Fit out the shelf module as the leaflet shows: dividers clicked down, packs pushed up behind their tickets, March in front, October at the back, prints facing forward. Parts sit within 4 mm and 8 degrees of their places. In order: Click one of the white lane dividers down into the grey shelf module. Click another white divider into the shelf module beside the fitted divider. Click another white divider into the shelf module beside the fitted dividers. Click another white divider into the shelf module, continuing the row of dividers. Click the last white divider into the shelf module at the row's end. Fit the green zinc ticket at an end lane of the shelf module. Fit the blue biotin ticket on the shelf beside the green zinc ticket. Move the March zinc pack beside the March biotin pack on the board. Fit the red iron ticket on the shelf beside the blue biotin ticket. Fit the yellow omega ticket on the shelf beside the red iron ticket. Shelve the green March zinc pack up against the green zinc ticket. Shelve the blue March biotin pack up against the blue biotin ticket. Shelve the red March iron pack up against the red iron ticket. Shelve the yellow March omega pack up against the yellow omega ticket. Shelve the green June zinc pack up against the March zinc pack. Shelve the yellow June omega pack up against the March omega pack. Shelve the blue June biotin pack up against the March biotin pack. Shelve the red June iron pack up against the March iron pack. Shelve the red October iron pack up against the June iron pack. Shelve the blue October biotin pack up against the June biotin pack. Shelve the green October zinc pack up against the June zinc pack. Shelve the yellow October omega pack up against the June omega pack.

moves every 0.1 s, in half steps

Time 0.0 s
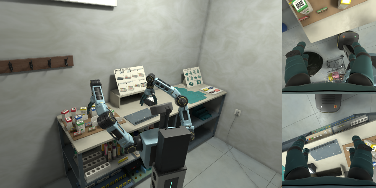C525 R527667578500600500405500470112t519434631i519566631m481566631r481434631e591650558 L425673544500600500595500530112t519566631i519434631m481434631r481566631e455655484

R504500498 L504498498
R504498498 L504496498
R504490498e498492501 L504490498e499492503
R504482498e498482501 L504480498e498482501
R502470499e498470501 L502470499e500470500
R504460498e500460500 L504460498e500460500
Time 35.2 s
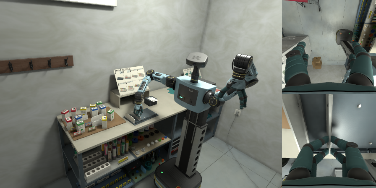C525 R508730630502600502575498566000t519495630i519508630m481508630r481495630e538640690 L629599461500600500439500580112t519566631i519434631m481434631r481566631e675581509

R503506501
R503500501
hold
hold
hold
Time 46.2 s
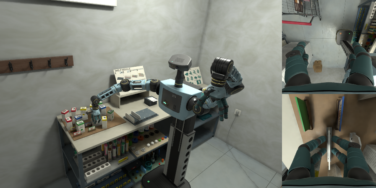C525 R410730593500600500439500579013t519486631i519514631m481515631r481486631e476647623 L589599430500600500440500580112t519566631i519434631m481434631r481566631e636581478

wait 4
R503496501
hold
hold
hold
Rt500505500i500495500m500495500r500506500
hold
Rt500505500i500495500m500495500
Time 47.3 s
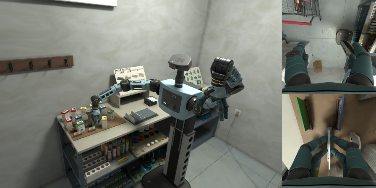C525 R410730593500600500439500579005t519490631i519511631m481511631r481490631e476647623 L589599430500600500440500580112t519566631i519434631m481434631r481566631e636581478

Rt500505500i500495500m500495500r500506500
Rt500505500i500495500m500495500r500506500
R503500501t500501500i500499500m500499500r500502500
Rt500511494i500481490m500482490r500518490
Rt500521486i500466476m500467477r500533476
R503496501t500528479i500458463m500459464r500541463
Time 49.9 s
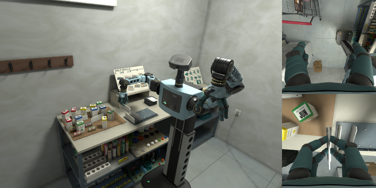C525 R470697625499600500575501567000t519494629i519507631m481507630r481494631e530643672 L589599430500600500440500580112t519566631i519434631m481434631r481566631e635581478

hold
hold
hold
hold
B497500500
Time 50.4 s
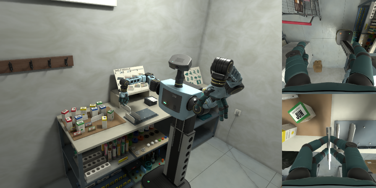C525 R471697625500600500576500565000t519494629i519507631m481507630r481494631e531643673 L589599430500600500440500580112t519566631i519434631m481434631r481566631e635581478

B487500500
B474499500
B461499501
B450499501
B442499501
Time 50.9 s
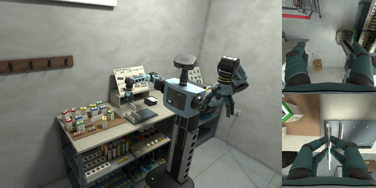C525 R485697636500600500576500565000t519494629i519507631m481507630r481494631e544643682 L604599441500600500439500580112t519566631i519434631m481434631r481566631e648581488

B439499501
B440499501
Rt500525484i500460465m500460465r500539465 B444499501
B451499500
B461499500
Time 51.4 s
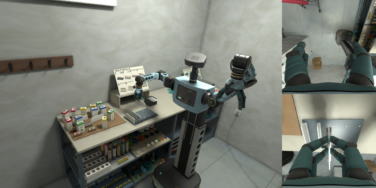C525 R508697654500600500576500565000t519494630i519507631m481507630r481494631e566643700 L627599460500600500439500579112t519566631i519434631m481434631r481566631e671581506

B474499500
B488500501
hold
hold
hold
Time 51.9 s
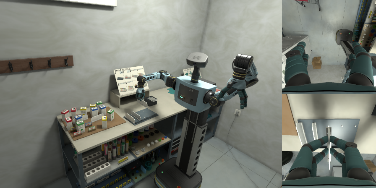C525 R511697656500600500576500565000t519494630i519507631m481507630r481494631e571643704 L630599461500600500439500579112t519566631i519434631m481434631r481566631e676581510

hold
hold
hold
hold
hold
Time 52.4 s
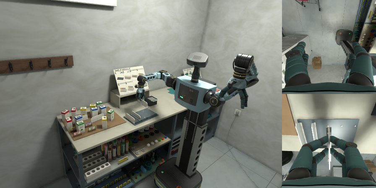C525 R511697657500600500576500565000t519494630i519507631m481507630r481494631e571643704 L631599462500600500439500579112t519566631i519434631m481434631r481566631e676581510

R497526497502500499500
R496554500
R496596500503502497500e477498497
R496622500e466500493
R498622501
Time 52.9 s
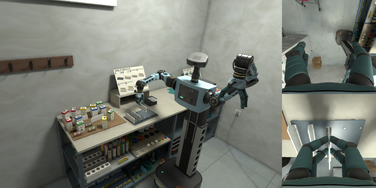C525 R510713656502600502576497564000t519494630i519507631m481507630r481494631e567642704 L631599462500600500439500579112t519566631i519434631m481434631r481566631e676581510

R501600502
R503560501
hold
hold
hold
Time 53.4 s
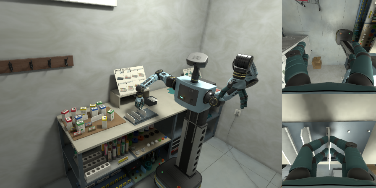C525 R510723656502600502577498564000t519494630i519507631m481507630r481494631e563642703 L630599462500600500439500579112t519566631i519434631m481434631r481566631e676581510

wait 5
R500500500t500524485i500460464m500460464
hold
hold
hold
R504512498
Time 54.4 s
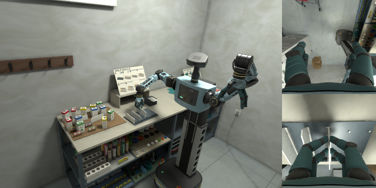C525 R510723656502600502577498564000t519494630i519507630m481507630r481494631e563642703 L630599462500600500439500579112t519566631i519434631m481434631r481566631e676581510

R505524498
R505530498499500498500
R504528498
R502526499
R503524501
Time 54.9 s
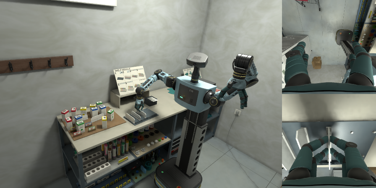C525 R510729656503600501576497564000t519494630i519507630m481507630r481494631e560641702 L630599462500600500439500579112t519566631i519434631m481434631r481566631e676581510

R503518501
R501508502
R501502502e504510500
R500498500e508506503
hold
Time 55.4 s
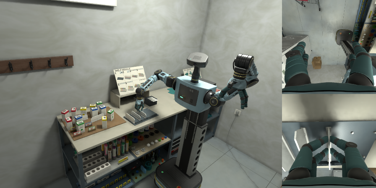C525 R511730656502600501577497564000t519494630i519507630m481507630r481494631e560642702 L631599462500600500439500579112t519566631i519434631m481434631r481566631e676581510

hold
hold
hold
R500498500t500513493i500476485m500476485r500523485
Rt499500500i500499500m500499500r500499500
Rt500498500i500502500m500502500r500498500
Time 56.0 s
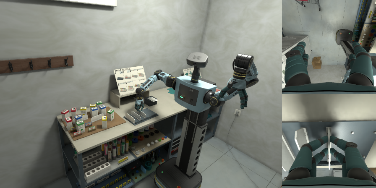C525 R510729656502600501577497564000t518492630i519508631m481508631r481492631e560642702 L631599462500600500439500579112t519566631i519434631m481434631r481566631e676581510

Rt500496500i500504500m500504500r500497500
Rt500490500i500511500m500510500r500489500
R503498501t500488501i500512500m500512500r500487500
Rt500492501i500508500m500508500r500490500
Rr500496500
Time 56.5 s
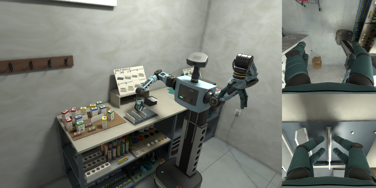C525 R510729656502600501577497564023t518481631i519519631m481519631r481480631e560642702 L630599462500600500439500579112t519566631i519434631m481434631r481566631e676581510

hold
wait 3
R501488502
R501466502
R500434500
R502400499e535498510
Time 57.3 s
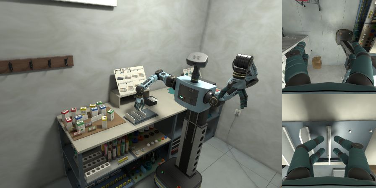C525 R510723656502600501577498564023t518480631i519520631m481520631r481480631e562642703 L630599462500600500439500579112t519566631i519434631m481434631r481566631e676581510

R482388499500484500500e518502505
R450394496500454500500e483500497
R413420493500424500500e439498481
R386452490498402501500e412494469
R372478487498390501500
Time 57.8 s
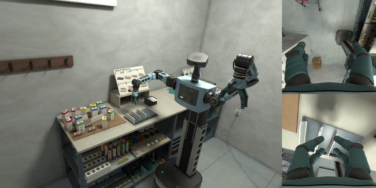C525 R497706655502600501544498590023t518480631i519520631m481520631r481480631e558642701 L631599462500600500439500579112t519566631i519434631m481434631r481566631e676581510

R369492486499386503500
R369496486499386503500
R370498488499386503500
R372498487497386503500
R374498488497388503500
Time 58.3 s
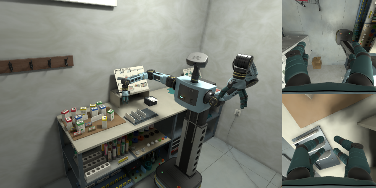C525 R470705652501600500466500594023t518480631i519520631m481520631r481480631e537639689 L630599462500600500439500579112t519566631i519434631m481434631r481566631e676581510

R388498489497400503500
R409498493500420504500
R438498495500446504500
hold
hold
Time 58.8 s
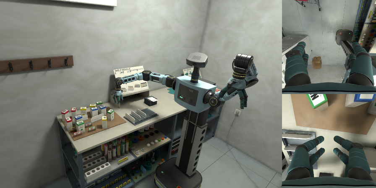C525 R454705651500600500428501570023t518480631i519520631m481520631r481480631e526638677 L630599462500600500439500579112t519566631i519434631m481434631r481566631e676581510

R498498501501496502500
hold
hold
hold
hold
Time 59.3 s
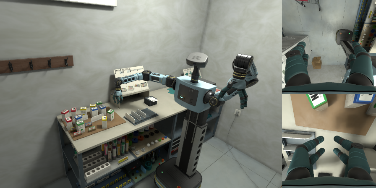C525 R454705651500600500428500569023t518480631i519520631m481520631r481480631e525638676 L630599462500600500439500579112t519566631i519434631m481434631r481566631e676581510

B505500500
B514500500
B524500499
B533500499
B542500499
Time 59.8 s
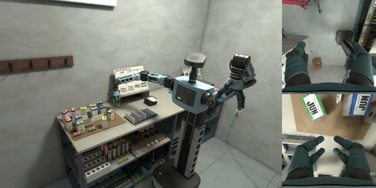C525 R446705645500600500428500569023t518480631i519520631m481520631r481480631e518638671 L622599456500600500439500579112t519566631i519434631m481434631r481566631e669581505

B549500499
B553500499
B556500499
B557500499
B556500499
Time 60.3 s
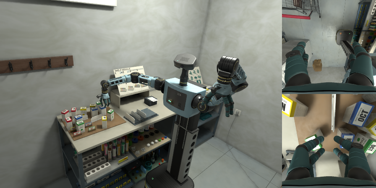C525 R423705628500600500428500569023t518480631i519520631m481520631r481480631e497638655 L598599438500600500440500580112t519566631i519434631m481434631r481566631e647581488

B553500499
R505498502 B549500499
B542500499
B534500499
B525500499
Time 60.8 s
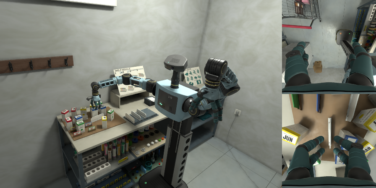C525 R405706614500600500428500570023t518480631i519520631m481520631r481480631e478638641 L579599424500600500440500580112t519566631i519434631m481434631r481566631e628581473

B516500499
hold
R505496502
hold
hold
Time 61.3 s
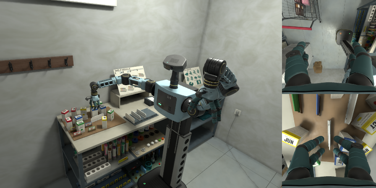C525 R404705614500600500428500570023t518480631i519520631m481520631r481480631e475638639 L578599423500600500440500580112t519566631i519434631m481434631r481566631e625581471

hold
hold
hold
hold
hold
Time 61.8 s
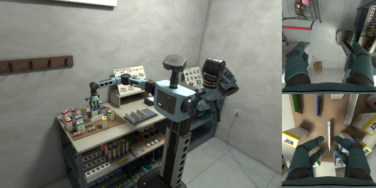C525 R403705613500600500428500570023t518480631i519520631m481520631r481480631e475638639 L578599423500600500440500580112t519566631i519434631m481434631r481566631e624581471

hold
hold
hold
R501516497t500505500i500495500m500496500r500505500
R502536495
